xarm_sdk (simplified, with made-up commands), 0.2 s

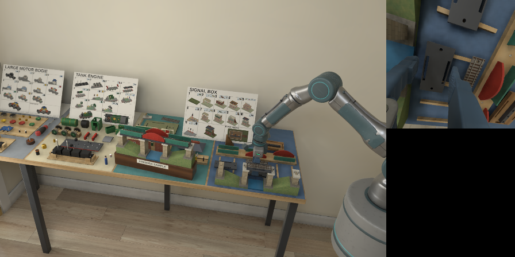R 532 347 35, 8 -4 -100, 92 -37 9, 65. Base. Camera -775 1023 1102, 83 -21 -52, -22 -98 5
arm.set_servo_cartesian([531.6, 346.7, 35.1, 175.1, 0.3, 68.0])
arm.set_gripper_position(619)
base.move(0.0, 0.0, 0.0)

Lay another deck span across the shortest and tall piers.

arm.set_servo_cartesian([530.8, 347.3, 20.8, 175.0, 0.3, 68.0])
